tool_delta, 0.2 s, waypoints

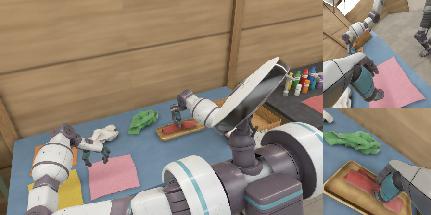R 65 1053 1401, 8 98 -20, -37 22 90, 10, tips 21 40 154, 30 71 155, 5 72 154. L -373 943 957, -3 100 8, -92 0 -39, 56, tips 21 -20 154, 30 -96 154, 6 -96 155. Base. Camera 1898, -2 55 84, 100 4 0

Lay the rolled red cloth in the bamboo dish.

R499498506499500500490t501509498i499494498m500498499 L500500500500500500499t500500500 B500500500
